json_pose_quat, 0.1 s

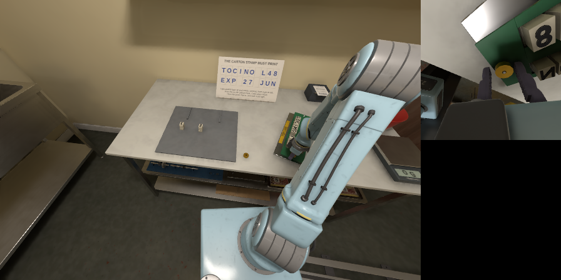R 391 -219 843, 0 0 -100, 62 -78 0, 38. Base. Camera 16 182 1450, 63 -2 -78, -4 -100 0
{"arm": {"position": [0.391, -0.219, 0.843], "rotation": [0.000, -0.945, -0.328, -0.001], "gripper": 0.038}, "base": [0.000, 0.000, 0.000]}

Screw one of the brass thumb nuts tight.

{"arm": {"position": [0.386, -0.227, 0.843], "rotation": [0.000, -0.834, -0.551, -0.001]}}
